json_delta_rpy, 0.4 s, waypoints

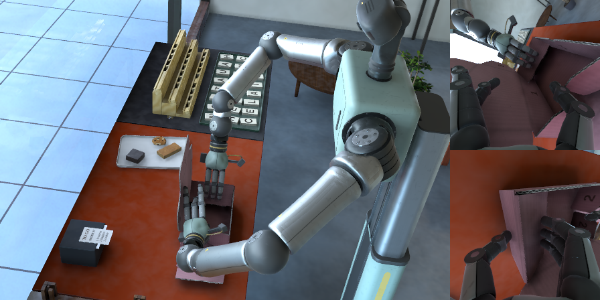R 465 -113 59, -1 44 -90, -4 89 44, 48, tips 0 -32 144, 23 35 147, 0 34 147, -23 34 147. L 483 60 116, -2 -98 -19, -36 18 -91, 86, tips 0 53 145, 23 -97 134, 0 -51 146, -23 -101 130. Base. Camera 367 1333 1344, 4 -80 -60, -99 -11 8

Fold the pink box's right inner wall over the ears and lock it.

{"right": {"position": {"x": 0.5, "y": -3.3, "z": -13.9}, "rotation": {"roll": -0.4, "pitch": 0.2, "yaw": 0.0}, "grip": 0.25, "thumb": {"thumb_x": 0.0, "thumb_y": 3.4, "thumb_z": -0.6}, "index": {"index_x": 0.0, "index_y": -4.0, "index_z": -1.0}, "middle": {"middle_x": 0.0, "middle_y": -2.3, "middle_z": 0.0}, "ring": {"ring_x": 0.0, "ring_y": -2.3, "ring_z": -0.1}}, "left": {"position": {"x": -0.5, "y": 3.6, "z": -13.8}, "rotation": {"roll": -1.4, "pitch": -0.5, "yaw": -0.1}, "grip": 0.84, "thumb": {"thumb_x": 0.0, "thumb_y": 20.0, "thumb_z": -5.0}, "index": {"index_x": 0.0, "index_y": -4.0, "index_z": -3.6}, "middle": {"middle_x": 0.0, "middle_y": 0.3, "middle_z": 0.0}, "ring": {"ring_x": 0.0, "ring_y": -4.0, "ring_z": -4.0}}, "base": {"forward": 0.0, "left": -0.1, "turn_left": 0.0}}
